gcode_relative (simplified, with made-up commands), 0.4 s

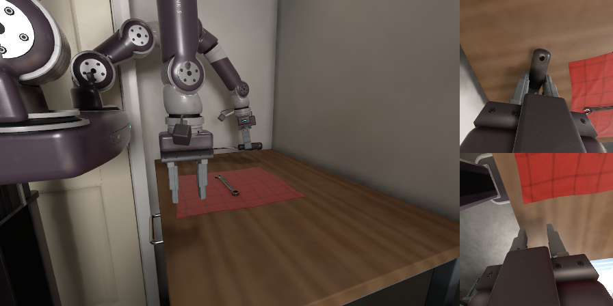R 272 -149 958, -1 0 -100, 100 2 -1, 42. L 572 272 954, 17 -2 -98, -33 -94 -4, 31. Base. Camera 227 -560 1141, 30 92 -24, 95 -31 -1

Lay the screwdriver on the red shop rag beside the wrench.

T2 G91 G1 X-41.6 Y-63.1 Z-1.4 A-0.2 B0.2 C-15.8 S21.2
